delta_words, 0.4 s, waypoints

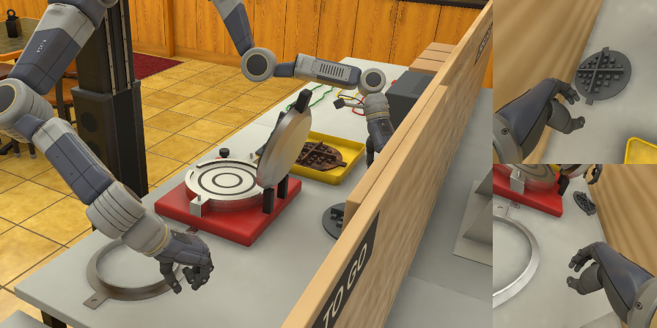R -96 614 679, 0 100 0, 86 0 52, 16, tips 15 31 124, 24 62 125, 6 62 125, -10 40 66, -22 39 60. L 354 604 1100, 0 100 0, -27 0 96, 35, tips 15 -22 124, 24 -71 125, 6 -72 125, -10 -40 66, -21 -39 60. Base. Camera 1484, 1 47 88, 100 -3 0

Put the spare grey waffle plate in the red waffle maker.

R left 1 close 1t500500500i500500500m500500500r500500500l500500500 L left 32 down 15 near 86 tipaway 0 close 7t500498500i500500500m500501501r500500501l500500501 B500500500
